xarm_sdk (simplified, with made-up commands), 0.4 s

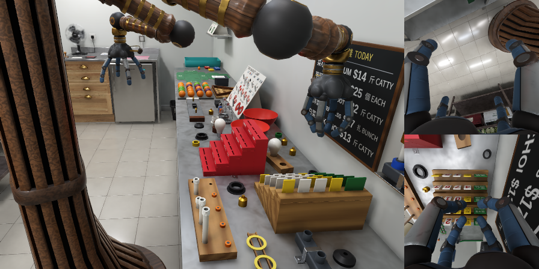R 694 -463 261, -4 -10 -99, 36 -93 7, 42, tips 0 -30 179, 32 0 179, 0 32 179, -32 0 179. L 299 503 278, 0 0 -100, 0 -100 0, 195, tips 0 110 179, 110 0 179, 0 -110 179, -110 0 179. Base. Camera -86 -1006 602, 46 79 -39, 87 -50 2
right.set_servo_cartesian([694.2, -462.8, 260.5, 175.7, 4.3, 20.6])
right.set_gripper_position(182)
right.move_thumb(0.0, -29.7, 178.9)
right.move_index(31.9, 0.0, 179.1)
right.move_middle(0.0, 31.8, 179.1)
right.move_ring(-31.8, 0.0, 179.1)
left.set_servo_cartesian([299.3, 502.6, 278.2, -179.9, 0.1, 0.0])
left.set_gripper_position(850)
left.move_thumb(0.0, 109.7, 178.9)
left.move_index(109.7, 0.0, 178.8)
left.move_middle(0.0, -109.8, 178.8)
left.move_ring(-109.8, 0.0, 178.8)
base.move(0.0, 0.0, 0.0)

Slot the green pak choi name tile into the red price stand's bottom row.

right.set_servo_cartesian([698.2, -496.7, 235.0, 177.7, 2.6, 20.7])
right.set_gripper_position(136)
right.move_thumb(0.0, -27.8, 178.9)
right.move_index(27.6, 0.0, 178.8)
right.move_middle(0.0, 27.6, 178.8)
right.move_ring(-27.6, 0.0, 178.8)
left.set_servo_cartesian([299.2, 502.7, 278.0, -180.0, 0.1, 0.0])
